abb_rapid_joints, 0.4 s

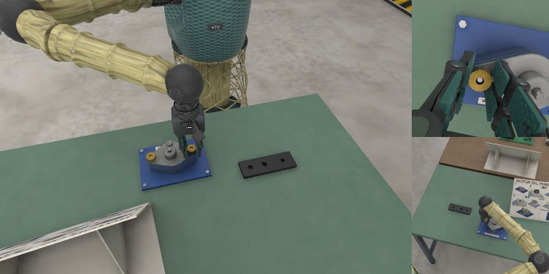R joints 103 42 77 106 97 83 62, 731 -141 80, 2 0 -100, 0 -100 0, 25. Torso joints 531. Camera 1170 -133 664, -63 5 -78, 11 99 -2
MoveAbsJ [102.8,42.3,77.1,105.8,97.0,83.0,61.9], vmax, fine, tool0;
g_MoveTo 24.7;
Set_torso [530.5];

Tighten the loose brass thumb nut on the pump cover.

MoveAbsJ [103.6,42.0,76.1,105.6,97.8,82.6,76.9], vmax, fine, tool0;
g_MoveTo 12.4;
